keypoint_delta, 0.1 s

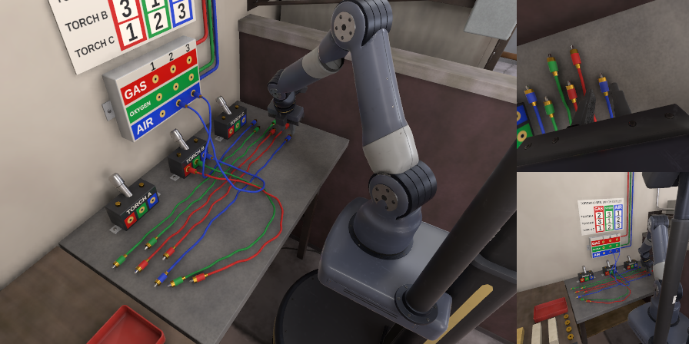R 123 693 954, 18 94 30, 87 -1 -49, 28. Base. Camera 748, 2 69 73, 100 -3 0

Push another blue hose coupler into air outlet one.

R502524506502500500501500498 B500500500
